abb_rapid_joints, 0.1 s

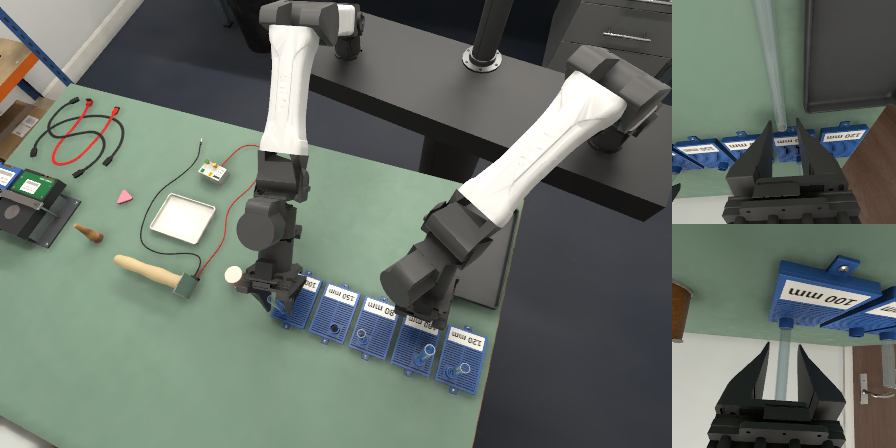R joints 19 54 70 1 90 1, 671 -90 50, 77 27 -57, -32 95 1, 38. L joints 22 47 74 43 100 30, 511 127 21, 31 6 -95, -16 99 1, 33. Camera 711 137 731, -31 -30 -90, -51 85 -10
T_ROB_R: MoveAbsJ [18.9,54.2,70.1,0.5,89.7,0.5], vmax, fine, tool0;
T_ROB_R: g_MoveTo 37.9;
T_ROB_L: MoveAbsJ [21.8,46.6,74.2,43.4,99.8,29.8], vmax, fine, tool0;
T_ROB_L: g_MoveTo 32.5;

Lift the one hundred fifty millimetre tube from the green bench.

T_ROB_R: g_MoveTo 37.5;
T_ROB_L: MoveAbsJ [21.8,47.1,74.9,42.4,99.9,29.8], vmax, fine, tool0;
